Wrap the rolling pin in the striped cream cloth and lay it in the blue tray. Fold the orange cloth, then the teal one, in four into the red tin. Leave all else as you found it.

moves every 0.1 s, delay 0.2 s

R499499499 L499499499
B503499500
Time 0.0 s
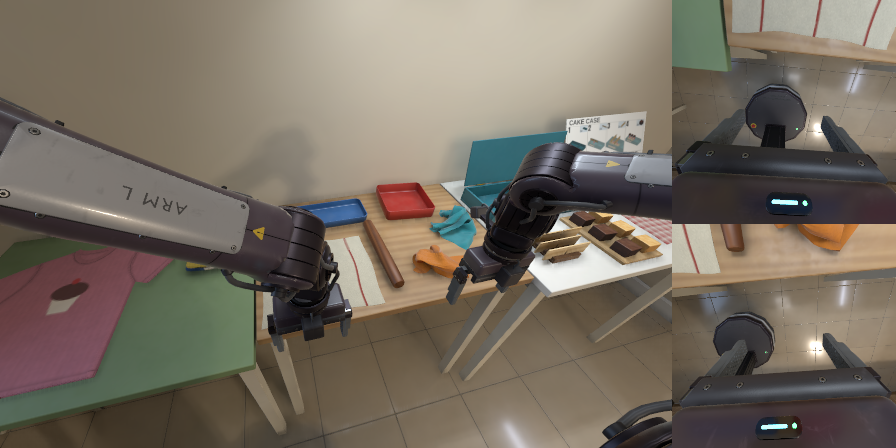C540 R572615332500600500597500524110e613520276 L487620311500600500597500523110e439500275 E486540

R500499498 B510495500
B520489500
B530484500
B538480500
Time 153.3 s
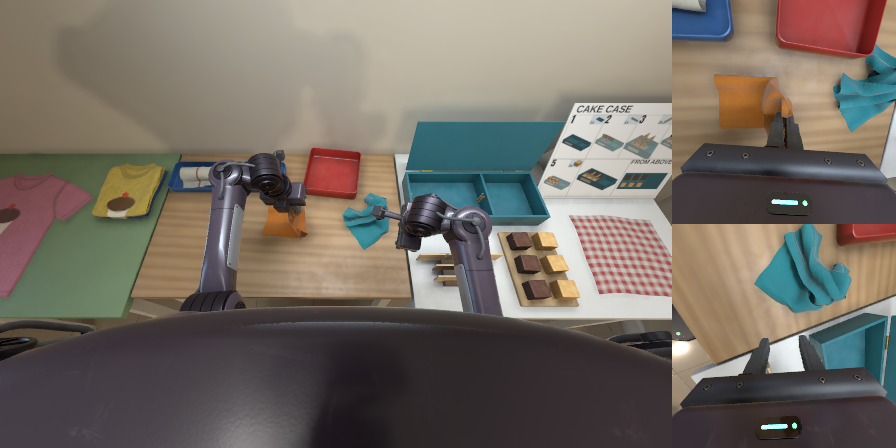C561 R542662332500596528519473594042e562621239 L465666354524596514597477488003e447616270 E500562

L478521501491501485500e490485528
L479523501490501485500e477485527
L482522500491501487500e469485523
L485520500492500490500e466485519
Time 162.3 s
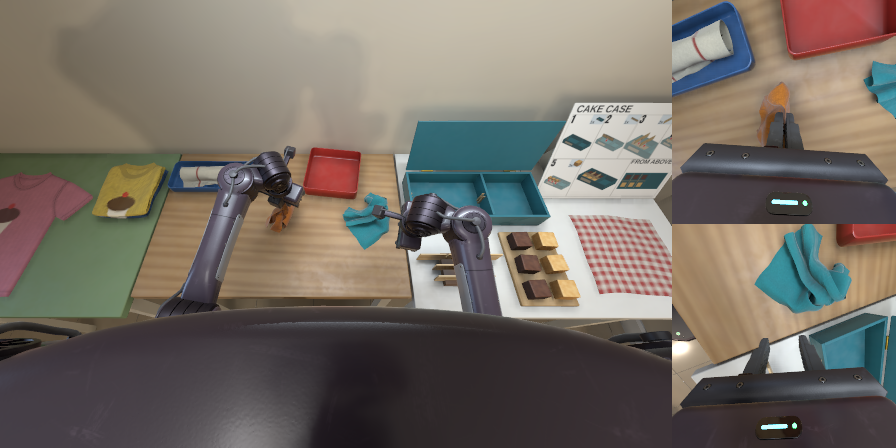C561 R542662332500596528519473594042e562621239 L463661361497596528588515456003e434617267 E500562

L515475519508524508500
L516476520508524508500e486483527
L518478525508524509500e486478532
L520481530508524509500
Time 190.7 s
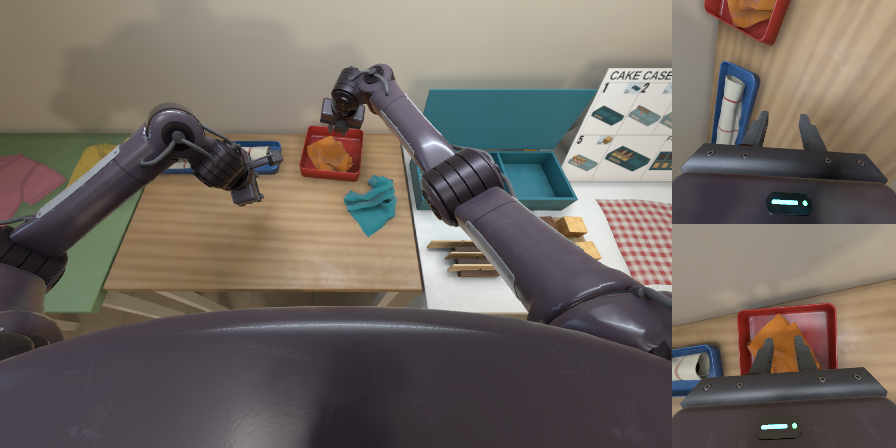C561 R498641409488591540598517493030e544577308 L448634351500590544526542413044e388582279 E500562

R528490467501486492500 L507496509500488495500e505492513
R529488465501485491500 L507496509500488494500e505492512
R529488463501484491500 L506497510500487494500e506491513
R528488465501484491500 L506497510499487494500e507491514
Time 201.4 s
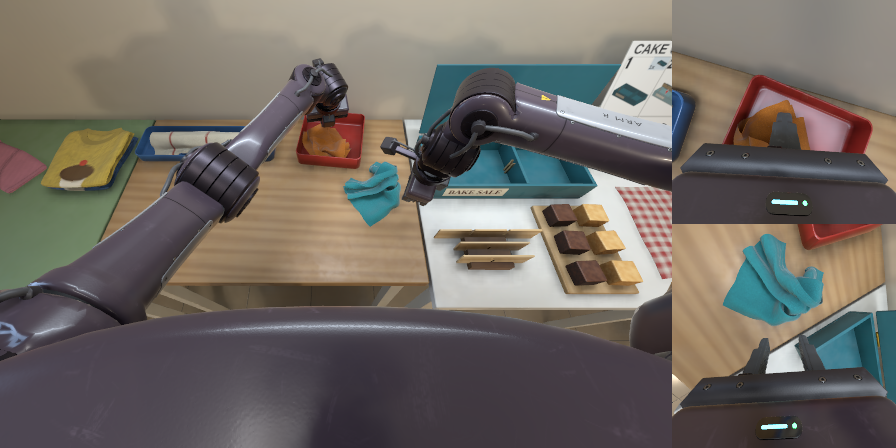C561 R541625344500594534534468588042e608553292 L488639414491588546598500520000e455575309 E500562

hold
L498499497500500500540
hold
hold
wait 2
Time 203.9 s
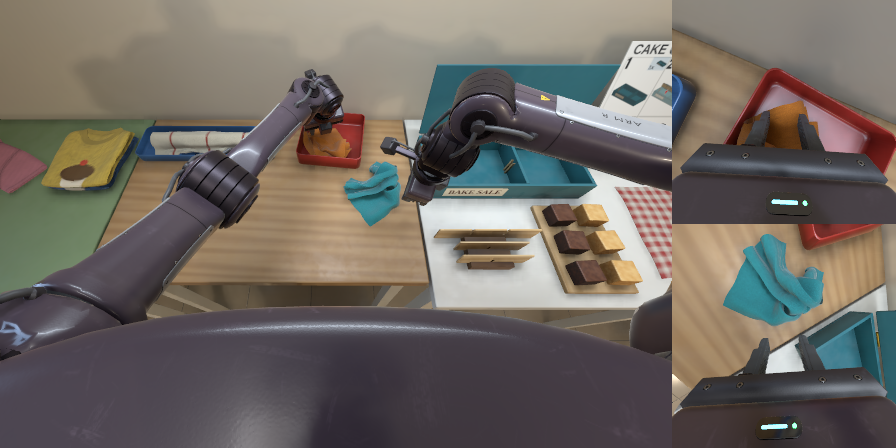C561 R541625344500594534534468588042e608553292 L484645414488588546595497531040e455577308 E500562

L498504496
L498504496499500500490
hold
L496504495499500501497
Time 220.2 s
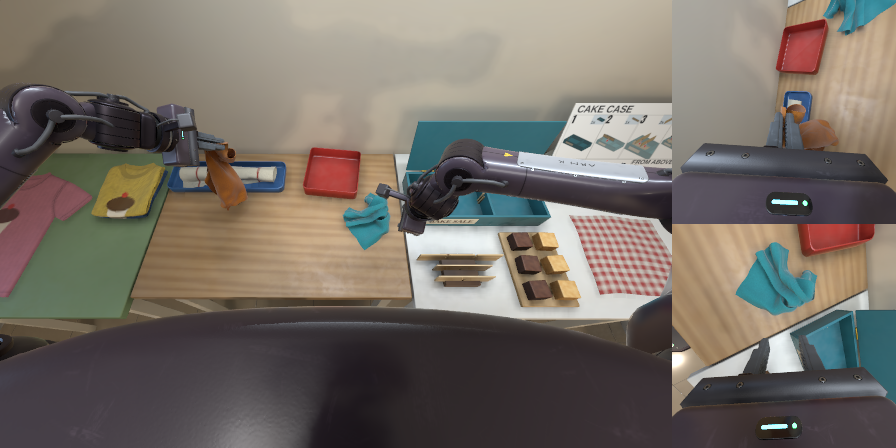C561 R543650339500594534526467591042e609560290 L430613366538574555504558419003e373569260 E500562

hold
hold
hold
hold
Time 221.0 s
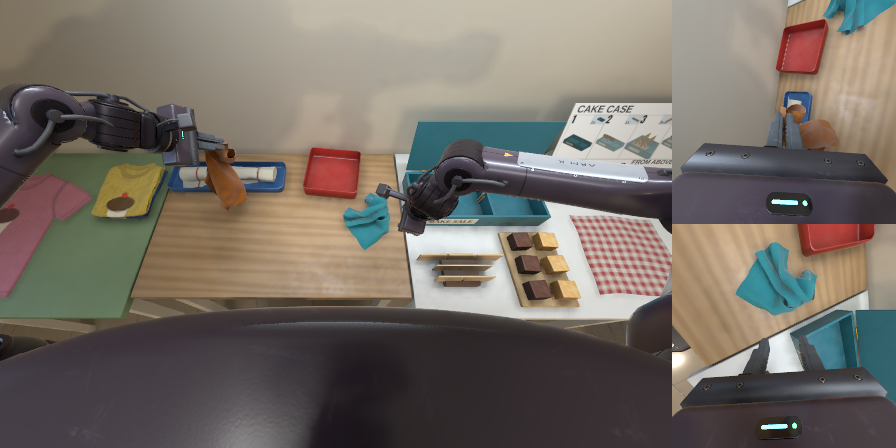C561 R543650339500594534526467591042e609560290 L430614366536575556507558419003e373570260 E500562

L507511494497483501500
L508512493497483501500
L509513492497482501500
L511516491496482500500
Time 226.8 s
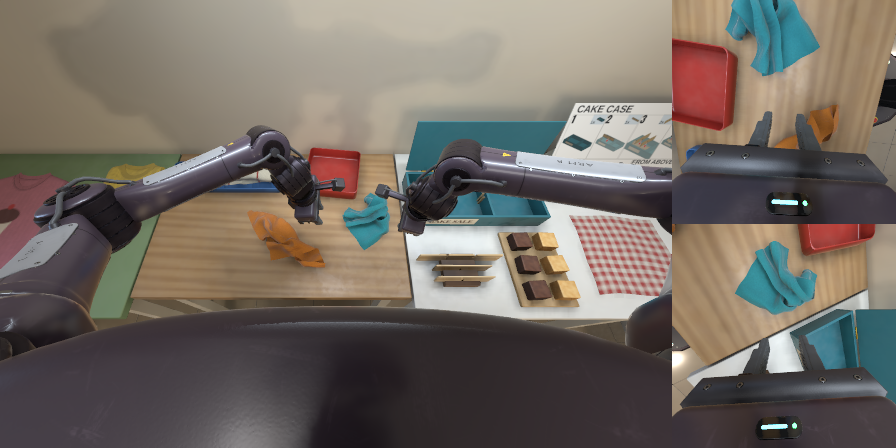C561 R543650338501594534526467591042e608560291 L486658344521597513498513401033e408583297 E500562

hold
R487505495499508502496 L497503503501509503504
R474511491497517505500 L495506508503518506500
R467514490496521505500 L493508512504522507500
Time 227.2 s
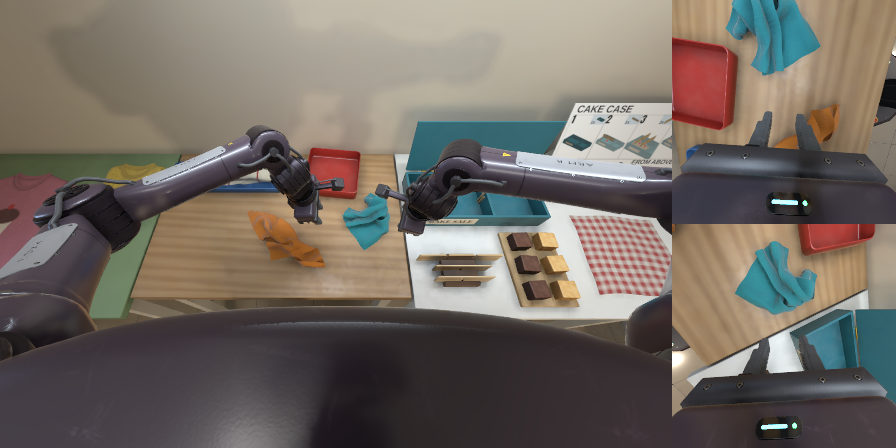C561 R542650338501594534528467590042e607561292 L486658344521597512496514401033e408582298 E500562

R465515490496523505500 L493509512504523508500
R465515488496524506500 L492509512504524508500
R465515488496524506500 L493509511504524508500
R465515488496524506500e466517513 L494508512504524509500
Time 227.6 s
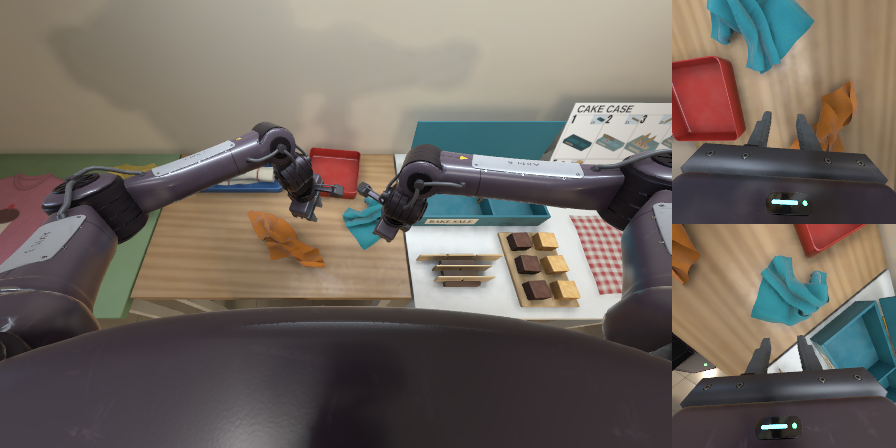C561 R528657334503596528558476578038e593569300 L483662349513598512461516409037e413579302 E500562

R465515488496524506500e467515510 L494508512504525509500
R465515488495524506500e467510510 L493508513504524508500
R465515488496523506500e468509508 L493508512504523508500
R469512490497520506500e474511503 L495508510503521507500
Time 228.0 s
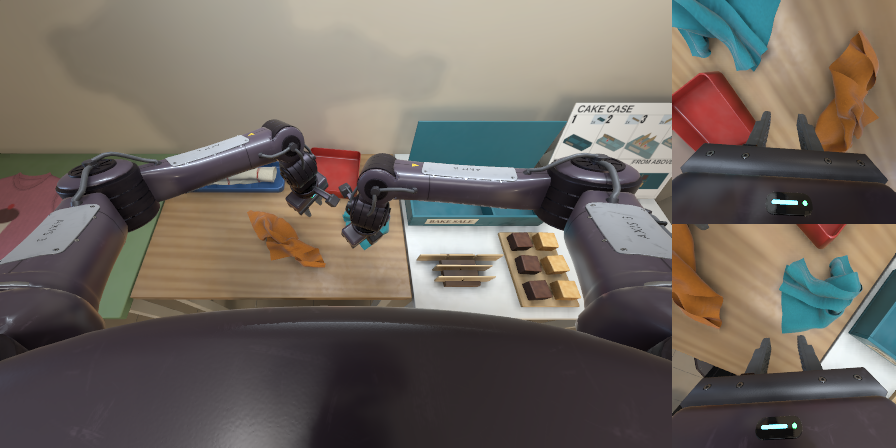C561 R512664329503598520584487552038e578576305 L480667355505599514428513431037e418576305 E500562

R476510491497517505500 L496505509503517505500
R487505495498510503500 L498502504502510503500
R496501498
hold
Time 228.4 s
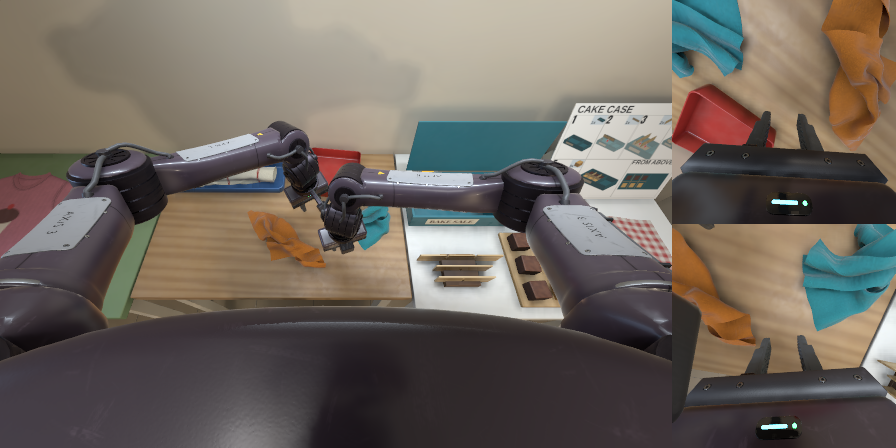C561 R500670325501599514596496526038e570580306 L478670360501598517411508455037e421575307 E500562

hold
hold
hold
R501499500
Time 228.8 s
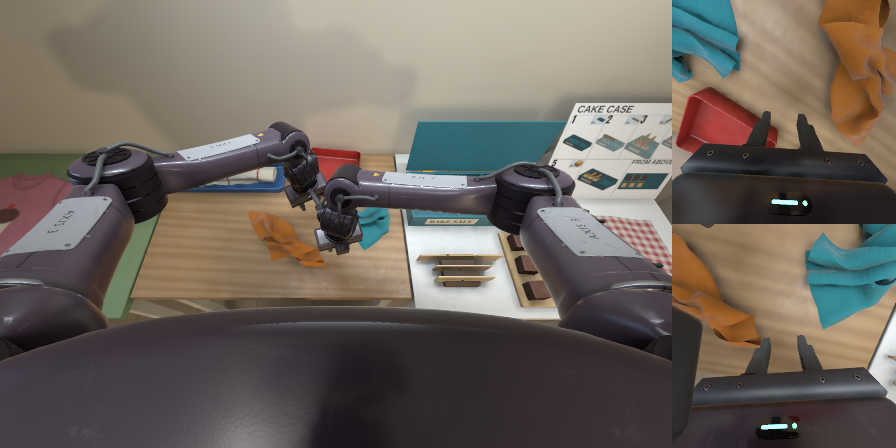C561 R499670325500599514597496526038e569581306 L478670360500598518411508456037e421575307 E500562

L501499498
hold
hold
hold
B500503500
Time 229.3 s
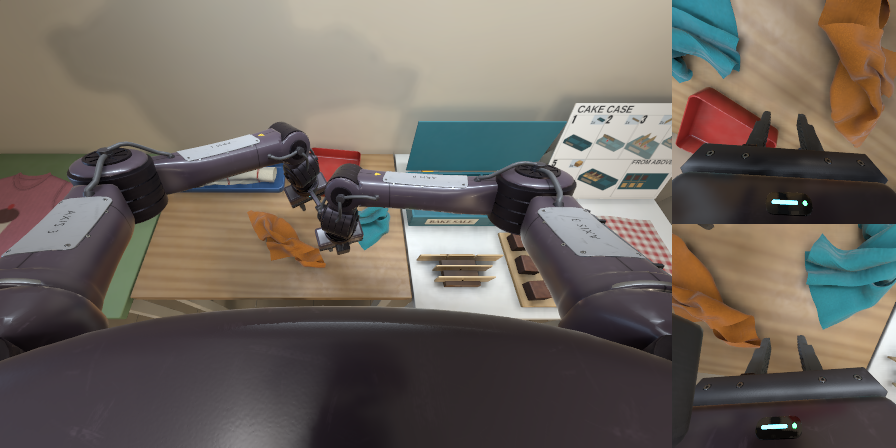C561 R500670325500599514597496526038e570580306 L478670360500598518411508456037e421575307 E500562

B500512500
B500525500
B500538500
R494499499 B500547501
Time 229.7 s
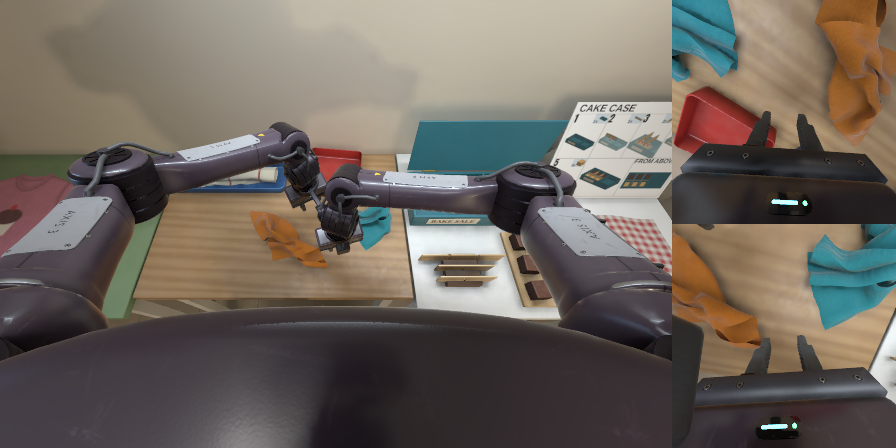C561 R498670325500599514597497526038e567580306 L477670360500598518410508456037e419575307 E500562

B500552501
B499554501
B499552501
B500546500
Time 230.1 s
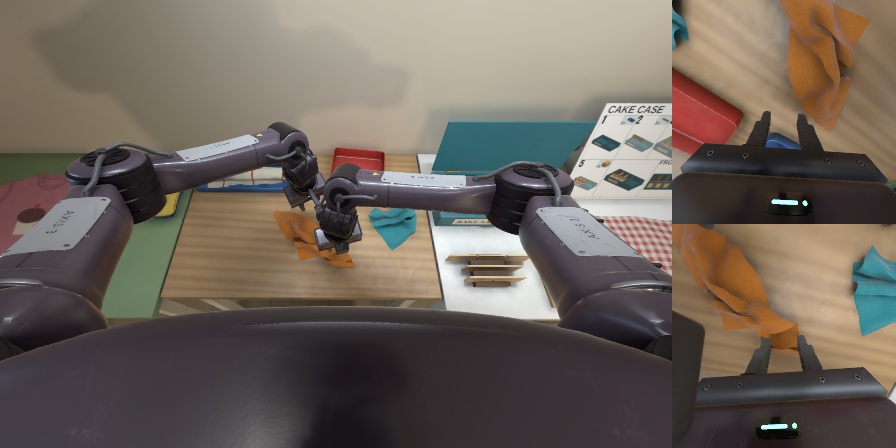C561 R500670325500599514597496526038e570580306 L478670360501598518411508456037e422575307 E500562

B500538500
B500527500
B500514501
hold
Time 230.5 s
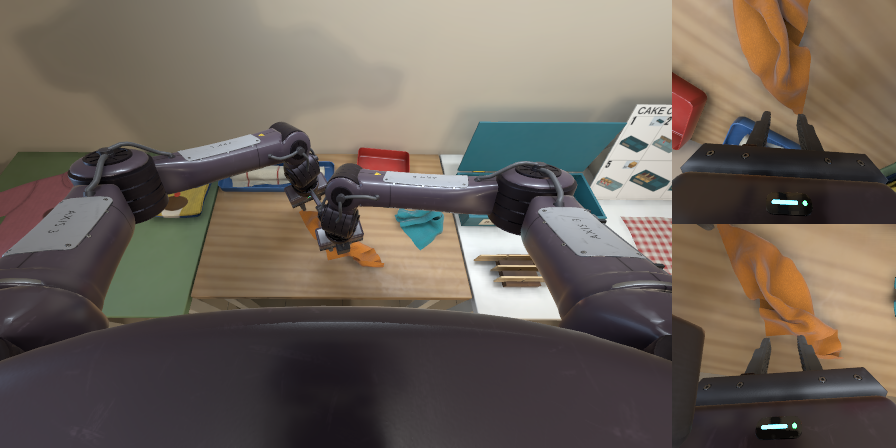C561 R501670326501599514597496526038e572580306 L479670360501598518411509456037e423575307 E500562

hold
hold
hold
hold
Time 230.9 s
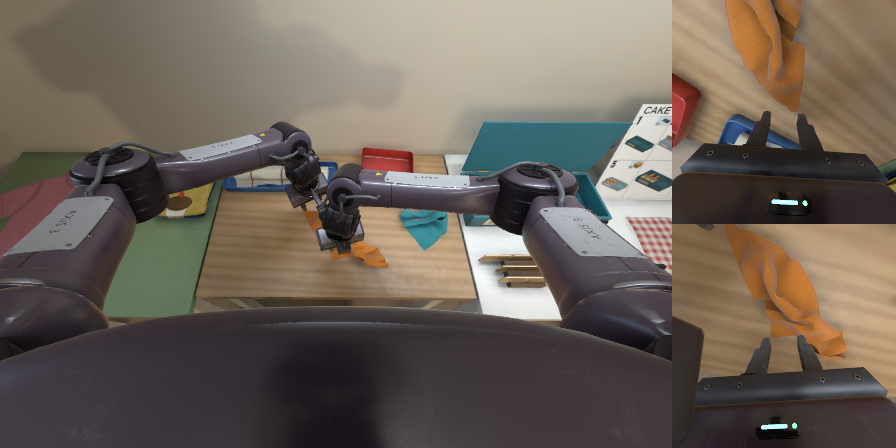C561 R500670326500599514597496526038e569580306 L478670360500598518410508456037e421575307 E500562

hold
hold
hold
hold
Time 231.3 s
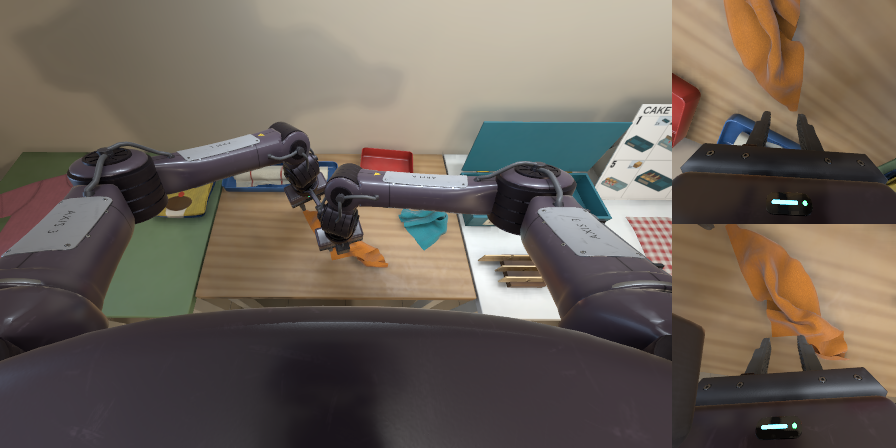C561 R500670325500599514597496526038e570580306 L478670360501598518411508456037e422575307 E500562

hold
R501513499496502500497 L500512498495499500497
R501526499492505501500 L500526497491499499500
R501531500491506501500 L500531497490499499500
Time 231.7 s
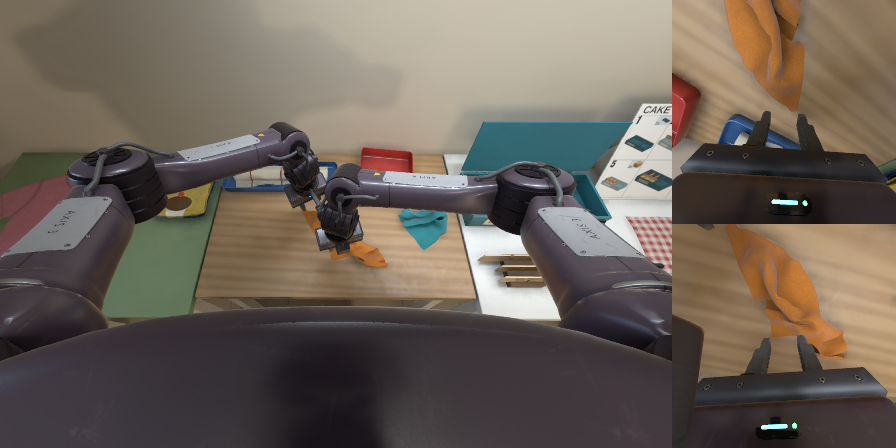C561 R500672326500599512597497525038e569582306 L478672360500599515411507455037e423576308 E500562

R501530500492505501500 L501529498491498499500
R501526499 L501525497494499499500
R501519498499501500500 L500518498
R500510497 L499509498
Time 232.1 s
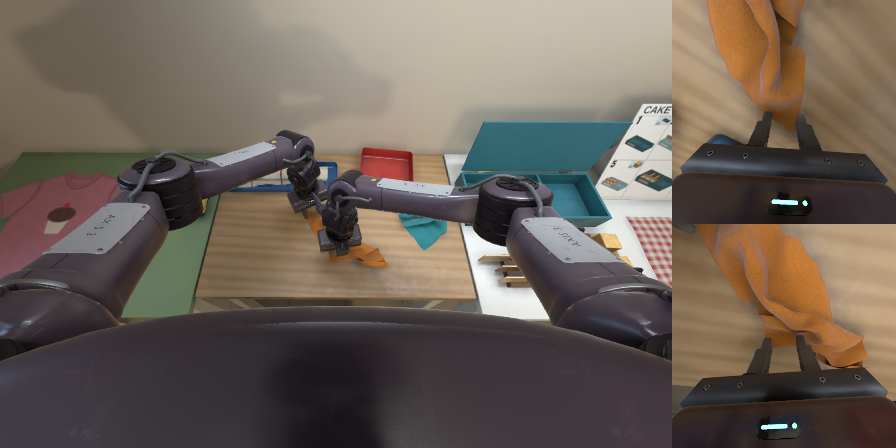C562 R500685326500600500598500518035e565587303 L478685359502600501412502453034e436581307 E500562

hold
hold
hold
R501503499500500500490 L499502499500499500490
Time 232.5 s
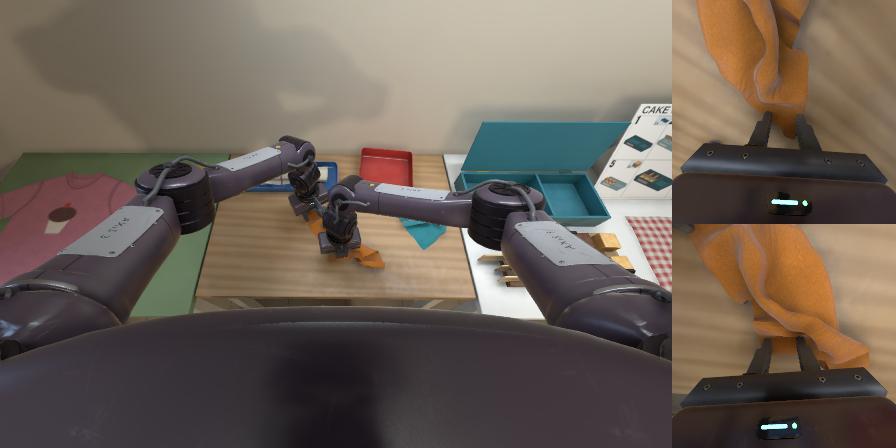C561 R500687326500600500598500518035e564588303 L478687360502600501412502453034e438582307 E500562

R501503498500500500490 L499502499500499500490
R501503498500500500490 L499502499500500500490
hold
R501503499500500500490 L499502499500500500490
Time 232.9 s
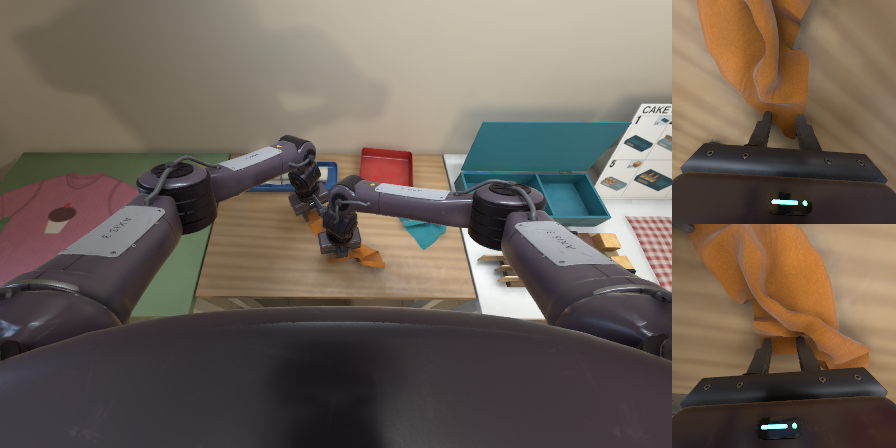C561 R500687326500600500598500518025e564588303 L478687360502600501412502453025e438582307 E500562

R501503499500500500490 L499502499500500500490
R501503499500500500490 L499502499501500500490
hold
R501503499500500500492 L499502498500500500491
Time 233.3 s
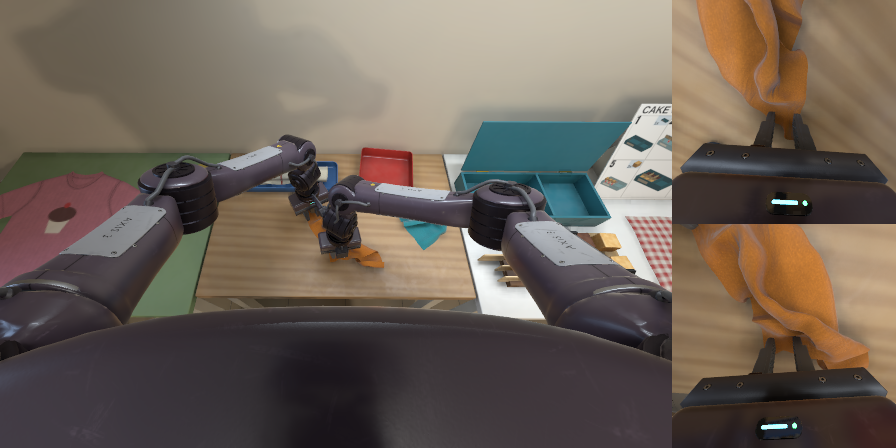C561 R500687326500600500598500518016e564588303 L478687360502600501412502453018e438582307 E500562

R501503499500500500492 L499502498500500500492
R501503499500500500492 L499502499500500500495
hold
R501503499500500500495
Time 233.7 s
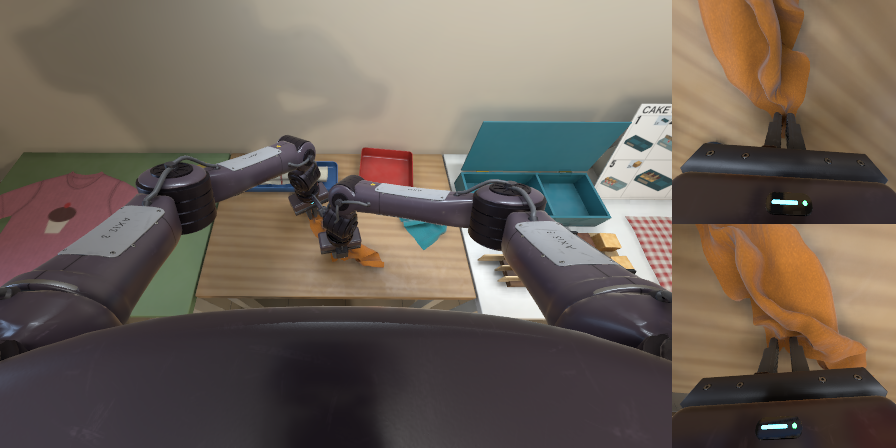C561 R500687326500600500598500518007e564588303 L478687360502600501412502453003e438582307 E500562

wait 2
R501502499 L500501498
R501496499 L500496498
R501490500 L500489498
R500486500 L500485499
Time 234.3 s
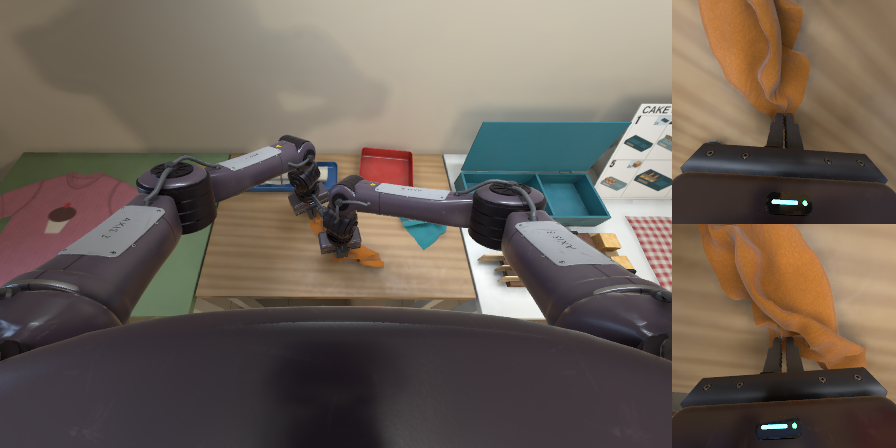C561 R500687326500600500598500518002e564588303 L478687360502600501412502453002e437582307 E500562

R500487499 L500486497
R500492498e499494504 L500492497
hold
L500499499
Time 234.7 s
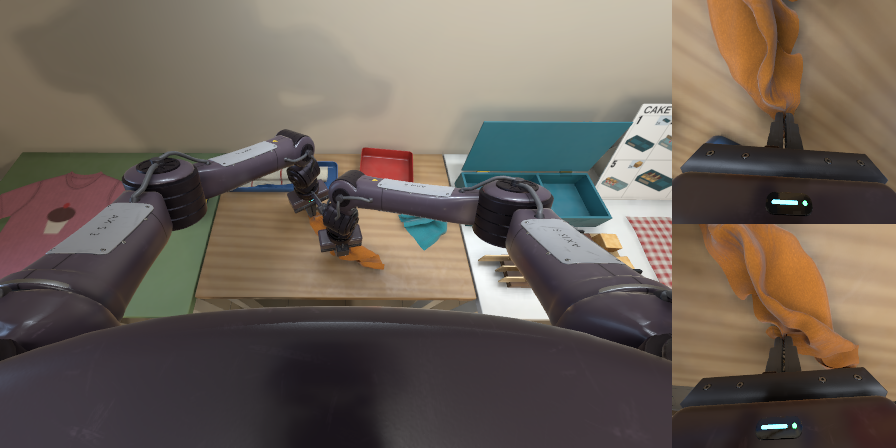C561 R500682326500600500598500518002e566585304 L478682359502600501412502453002e434579307 E500562

hold
hold
hold
R499499498
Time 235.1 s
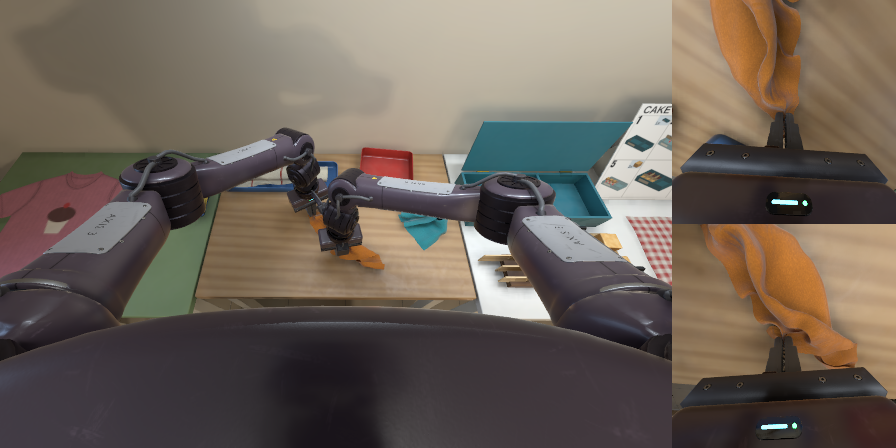C561 R500682326500600500598500518002e566585304 L478682359502600501412502453002e434579307 E500562

hold
hold
R500500499
hold
hold
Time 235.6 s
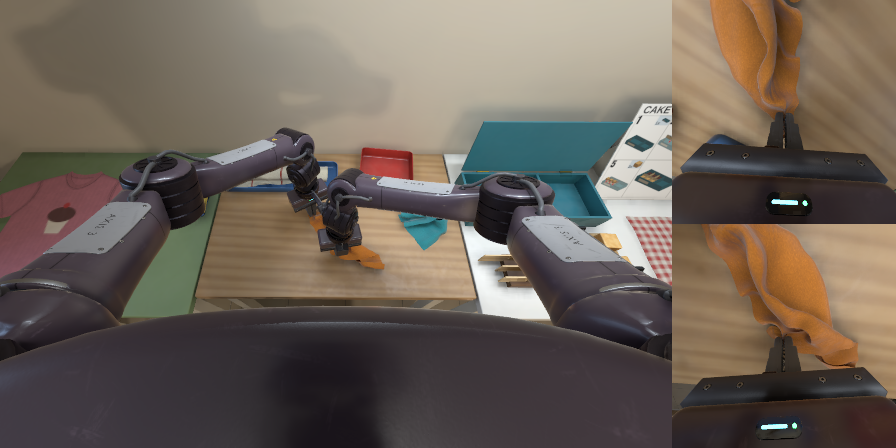C561 R500682325500600500598500518002e565585304 L478682359502600501412502453002e434579307 E500562

R506485499504490500500 L495486493503492500500
R511471499508479501500 L490471488506483499500
R514463498510473500500 L487462484509478498500
R514460497512471498500 L487459480512477496500
R514459498515471497500 L487459477514477494500
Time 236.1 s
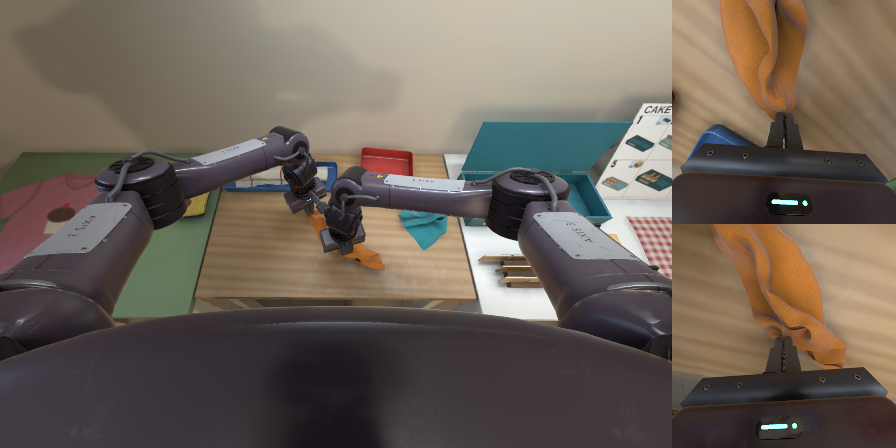C562 R503674325498600508592499538002e574579305 L475674356502600508421506439002e418578304 E500562

R513459499518472496500e523474501 L488460475515478493500
R512460499519472495500e522473500 L490460474516478492500
R512459498518472495500e522473497 L490459474516478492500
R511458497516474493500 L491458471513479491500e476490483
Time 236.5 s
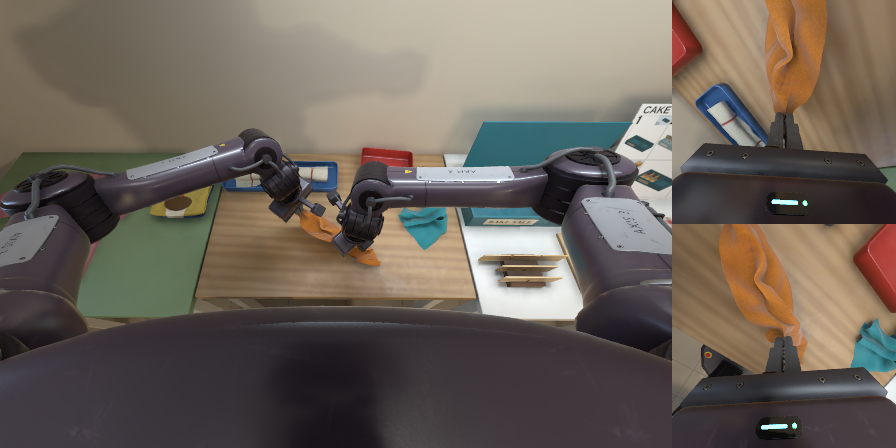C561 R509656325495595531567481572002e586568306 L470656346505595531447528420002e397575294 E500562

R510458497514475492500 L492457470511480491500e482488489
R507458497512477490500 L493457469509481490500e489482497
R506459497511479489500e499464505 L496459469507483490500e496471510
R505465497509483491500e495458505 L497466473505487492500e503459518
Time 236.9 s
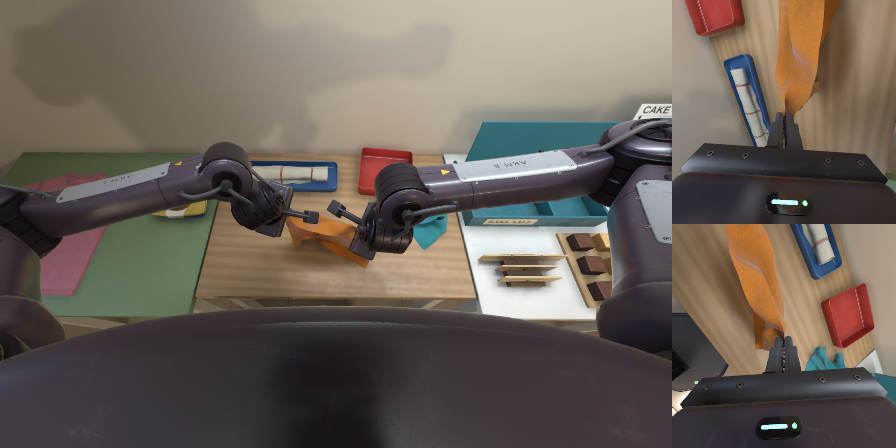C561 R513637325488586549531456585002e592556305 L466637334504586550479550416002e388570289 E500562

R504474497506488493500e496464502 L497474479503490494500e507450521
R503486498503494496500e497481501 L498486488501494497500e507467513
R501495499501498498500 Le504488505
L500500499
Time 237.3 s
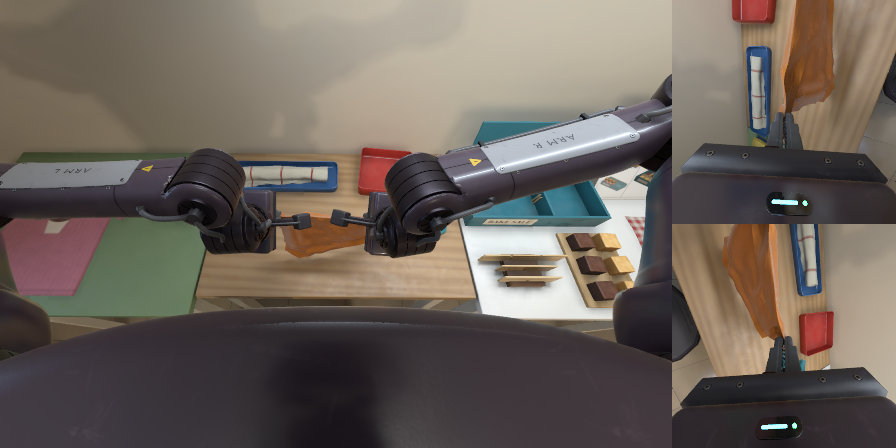C561 R515624324486582556505444583002e591541307 L464623324505582558501558418002e390553295 E500562

hold
hold
hold
hold
